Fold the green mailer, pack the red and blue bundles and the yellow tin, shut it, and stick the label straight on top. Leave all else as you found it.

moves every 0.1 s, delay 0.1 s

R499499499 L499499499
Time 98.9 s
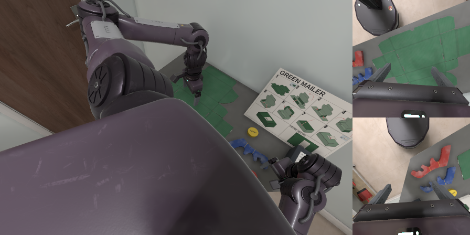C561 R587659268500600500462500592110e537620195 L514654366500600500462500593110e447559351 E568560

B499502501
B498507505
B496515511
R498499500 B494522516
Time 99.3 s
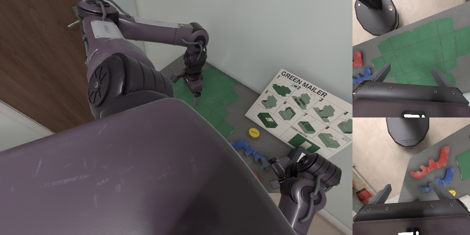C561 R587659269500600500462500592110e535620196 L513653367500600500462500593110e446559352 E568560

B492529521
B490535525
B489541529
B488545532
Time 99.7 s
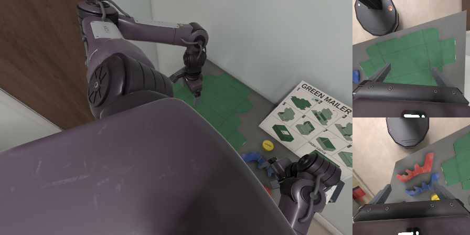C561 R587658268500600500462500592110e536620195 L514654367500600500462500593110e446559351 E568560

B486548534
B485550536
B485552538
B485553539
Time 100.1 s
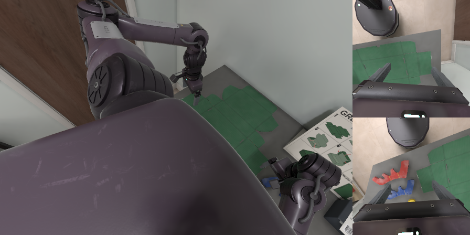C561 R587658268500600500462500592110e536620195 L514654366500600500462500593110e446559350 E568560

B484552538
B485551537
B486548535
B487545533
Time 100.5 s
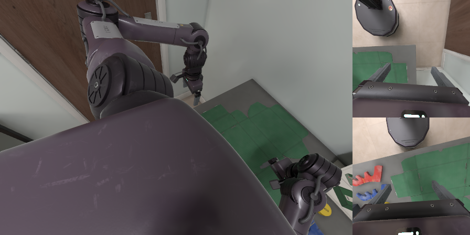C561 R587658267500600500462500592110e537620194 L514654366500600500462500592110e447559350 E568560

L500498497 B488541530
B490536526
B492530521
B494523517
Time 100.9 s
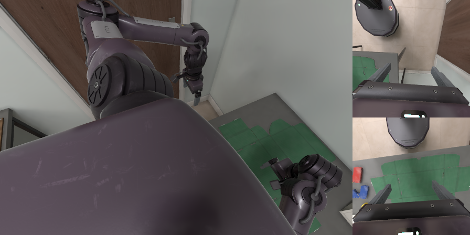C561 R588658267500600500462500592110e537620193 L515654365500600500462500592110e448559350 E568560

B496516512
B497509507
hold
hold
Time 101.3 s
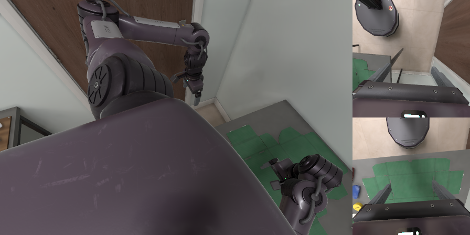C561 R588658267500600500462500592110e537620194 L515654365500600500462500593110e448559350 E568560

hold
hold
hold
hold
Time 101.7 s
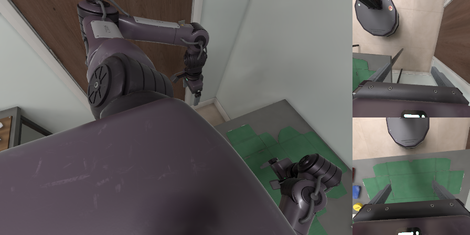C561 R587659268500600500462500592110e536620195 L514654366500600500462500593110e447559351 E568560

hold
hold
hold
E496500
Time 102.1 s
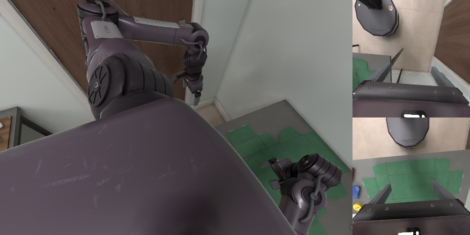C561 R587658268500600500462500592110e537620195 L514654366500600500462500592110e447559351 E568560

L499499499 E480498
E454496
E422493
R499499499 E393490
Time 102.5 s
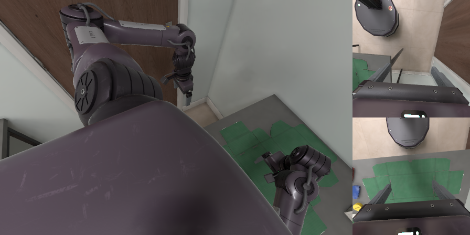C560 R580659282500600500447500585110e542621201 L492654367500600500447500585110e428559340 E558559

E368488
E352487
E344486
E346486
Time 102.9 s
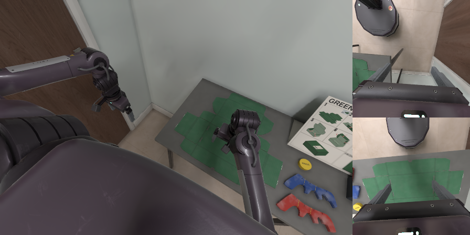C557 R536660319500600500408500539110e551622232 L415655338500600500408500539110e378560280 E523556

E356487
E375489
E401491
E433494
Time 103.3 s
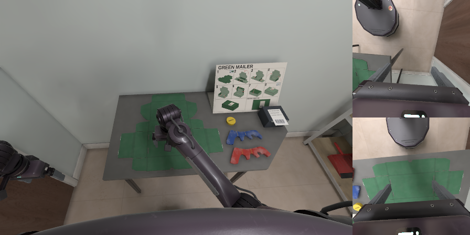C554 R480661325500600500402500482110e541623260 L369656274500600500402500483110e370561205 E490553

hold
hold
hold
hold
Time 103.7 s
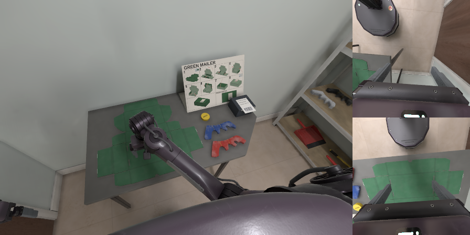C554 R469661322500600500405500470110e537623265 L364656258500600500404500470110e374561190 E483553

hold
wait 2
R509499521512501502470 L515504518510496489460
R516499543525502503500 L528510536521491478460
R519498550529502503500 L532510543525489474460
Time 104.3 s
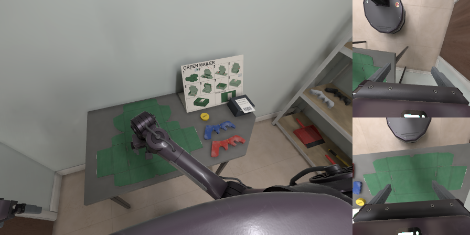C554 R472661331498598518404504472106e545623269 L370659266516598515408520466110e375564188 E483553

R519496549529502504500 L532508544525490473500
R518496548530502504500 L531507544525490473460
R518496548530502504500 L529507543526489474460
R518495548529502504500 L529506542526489474471
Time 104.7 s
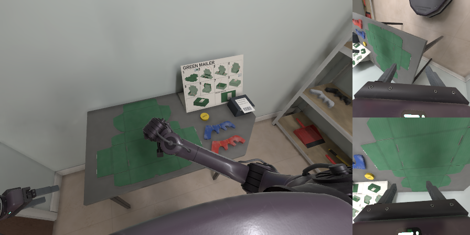C554 R479660353495580560403510478080e564616284 L383663285545572553431566469065e379577187 E483553

R519494547529502503500 L529505542525490473500
R519493546529502503500 L529504541525490473500
R518494543528501504500 L529503540525491476500
R512494533526498503500 L531501536523498486500
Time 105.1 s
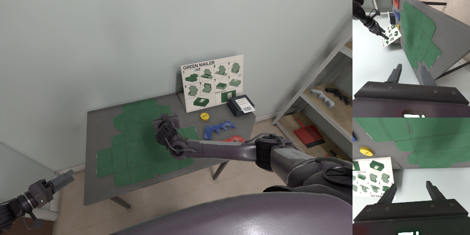C554 R487657374493547588402512486080e568606297 L395665303556526579467594492050e391600194 E483553

R503494522522491501500 L535499533520506498500
R493497510512477497500 L539497530519512508500
R486501500502464493500 L542497527518516515500
R483504490497458490500e540466513 L543496526517517518500
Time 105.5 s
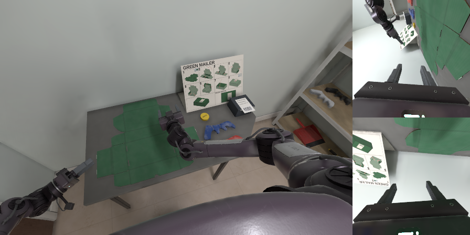C554 R484656380465530589411521458080e575601300 L411665317568508573462589526050e392606211 E483553

R481505484496456490500e529464515 L543496526517518518500
R481504480496456490500e517467516 L542497526517518517500
R483504477496457489500 L540497525517517517500
R485503472495461486500 L538495524515517519500
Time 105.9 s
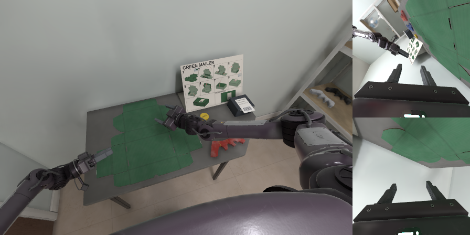C554 R476658372424542550459528413080e583586306 L429664329583510555453565559050e390602231 E483553

R488500467494467483500 L533492523513518522500
R493496458494478477500 L526490521508517527500
R498493449495488471500e491466518 L520488519503516531500
R502490443496492468500 L516486517501516533500
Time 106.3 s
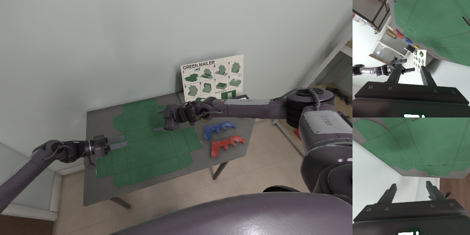C554 R473658355431570519500526403080e582573313 L441660339585538535451537579050e388592246 E483553

R504489442496493467500 L513484517501516534500
R506488444496493467500 L511483518500515534500
R506487446497492467500 L510483520500515534500
R507486446497492467500e432479517 L510482520501516535500
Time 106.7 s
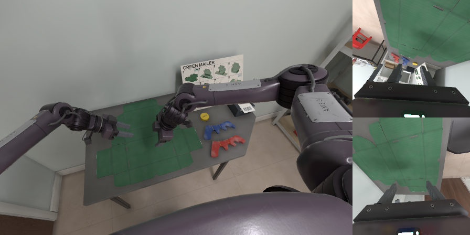C554 R475653332470595509520515403080e567563321 L446653347562577518459512590050e391577264 E483553

R507485449497493469500e428476511 L509482519501515532500
R505489467499496480500e450484504 L505487511501509520500e526474528
hold
R501498496
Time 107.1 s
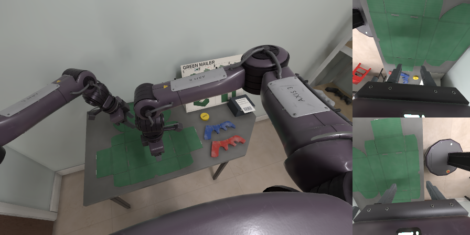C554 R477649318498600506529506405080e547556324 L448648353537592512470500596050e400566275 E483553

hold
hold
hold
R501499498 L502499498
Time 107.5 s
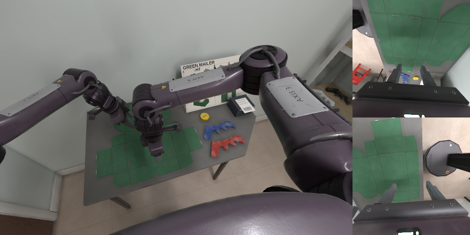C554 R477649318498600505529506405080e547556324 L448648353537592512470500595050e400566275 E483553

R501498497
hold
hold
hold
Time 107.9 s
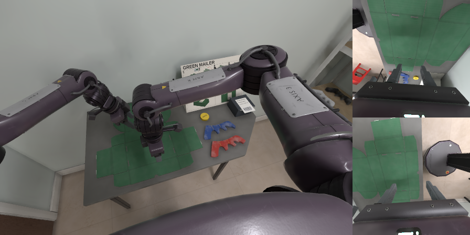C554 R477649318498600505530506405080e547556324 L448648353537592512470500595050e400566275 E483553

hold
R501503499 L501502498
R501508499e499509500 L501507498e504509503
R500514499e499516500 L501514498e504516503
R500519499e498519500 L501519499e504520503
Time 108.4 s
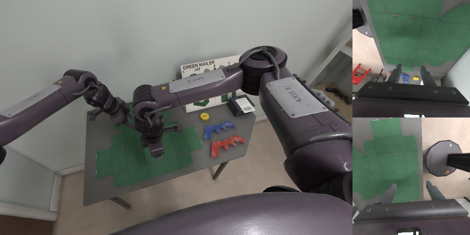C554 R477650318498600505530506405080e547557324 L448649353537592512470500595050e400567275 E483553

R501523499e498522500 L500523499e505522503
R501523499e499523500 L500523499e505521503
R501520499e499521500 L501520499e504520503
R501519499e499520500 L501518498e503520502
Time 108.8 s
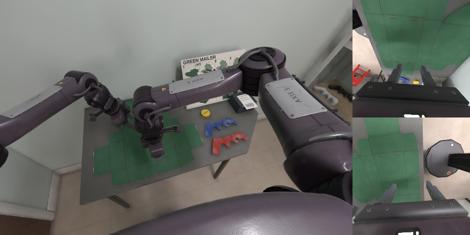C554 R477651318498600505530506405080e547559324 L449650353537592512470500596050e401568275 E483553

R501519499e499520500 L500518498e503520502
R500520499e499521500 L500519499e504520503
R500520499e499522500 L501520499e504521503
R500519499e499521500 L501519499e504521503
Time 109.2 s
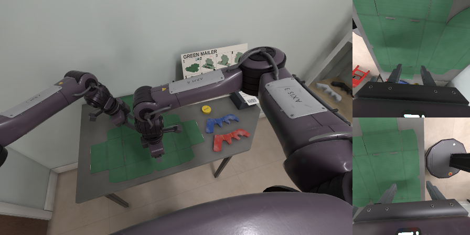C554 R477651318498600505530506405080e547559324 L448650353537592512470500595050e401568276 E483553

R501519499e499520500 L501519498e504521502
R501517499e499519500 L501517498e504519502
R501516499e499517500 L500515498e503517503
R501517499e499518500 L500517499e503518503
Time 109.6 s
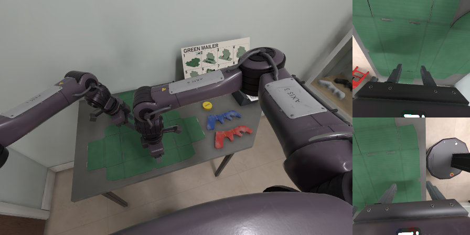C554 R477651318498600505530506405080e547558324 L449650353537592512470500595050e401568275 E483553

R500520499e499522500 L500520499e504521503
R500520499e499522500 L501520499e504521503
R501518499e499520500 L501518499e503520502
R501513499e500517500 L501513498e502518502
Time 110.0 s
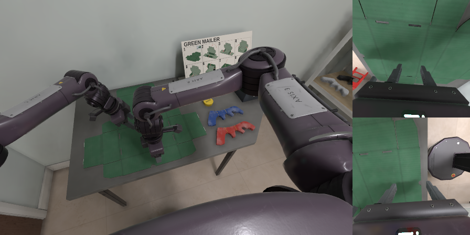C554 R477650318498600505530506405080e547558324 L449650353537592512470500595050e401568276 E483553

R501507499e500511500 L500507498e502511502
hold
hold
R500513499499500500500e494498500 L501515498
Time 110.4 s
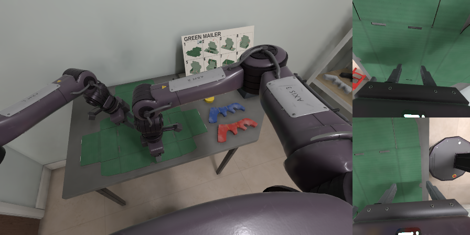C554 R477649318498600506530506405080e547556324 L448648353537592512470500595050e400566275 E483553

R499527499e489504499 L500529498
R499527500e490510498 L499528499
R500522500 L500520500
R501516500 L501518498
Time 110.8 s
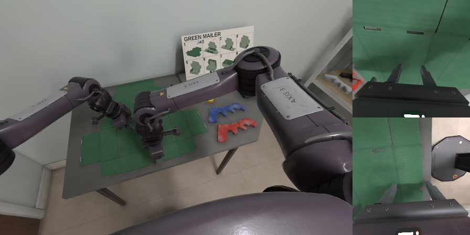C554 R477658318499600504530505405080e544558323 L448658353537592512470500595050e403570276 E483553

R501509501 L501516498
R498504507 L500513498
R496502514
R496497515
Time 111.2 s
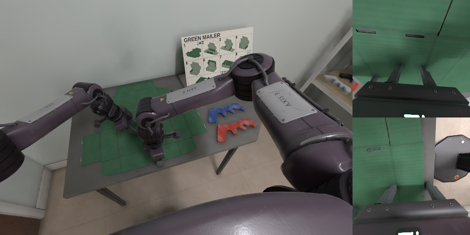C553 R476663321499600504530504405080e542561325 L448662355538592512470500596050e404573279 E483553

R497492510502500501500
R497487508504501502500
R497483507505501502500
R496479509506501502500
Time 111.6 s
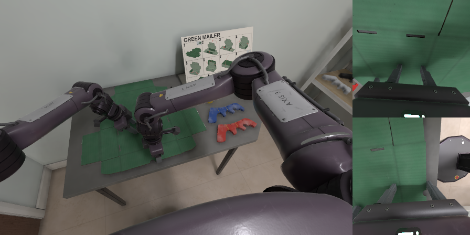C553 R476659323498600506530506405082e543559325 L447661355538592512470499595050e405572278 E483553

R495476512508501503500
R495475516509500503500
R496477518508500503500e502484501 Le503506500
R496480522507500502500
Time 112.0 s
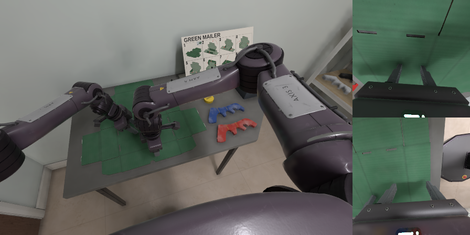C554 R474651327495599515529516406080e545555325 L448661355538592512470500595050e405572278 E483553

R497484527507500502500
R498491533
R500498536
R500507535
